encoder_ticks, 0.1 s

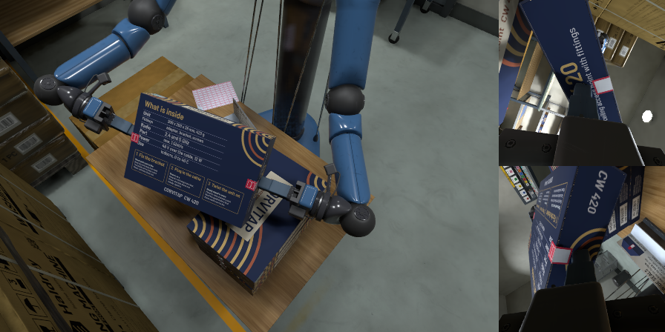R joints 4 50 41 66 -110 6, 638 -62 1030, -27 88 -39, -12 -43 -89, 0. L joints 34 29 63 89 -112 14, 561 292 1025, 21 -98 -2, 23 3 97, 0. Torso joints 695. Base. Camera 850 471 1694, -40 -31 -86, -59 80 -1
2093,2614,2513,2795,802,2115,0,2437,2373,2767,3066,770,2212,0,695,0,0,2048

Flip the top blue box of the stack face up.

2093,2601,2515,2856,782,2212,0,2443,2347,2784,3131,780,2319,0,695,0,0,2048
